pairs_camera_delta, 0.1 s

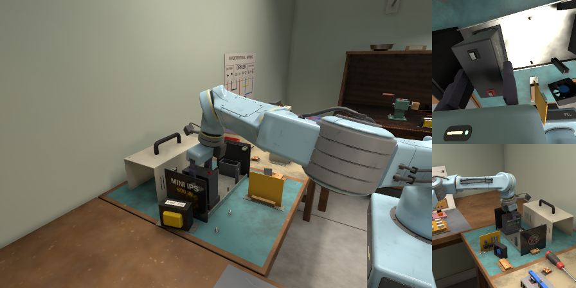R -29 71 669, -16 87 46, 53 -32 79, 59. Camera 1209, -1 -93 -37

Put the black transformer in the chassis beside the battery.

position x=-3 y=-32 z=-17 rotation rx=-0.1 ry=-0.1 rz=-0.5
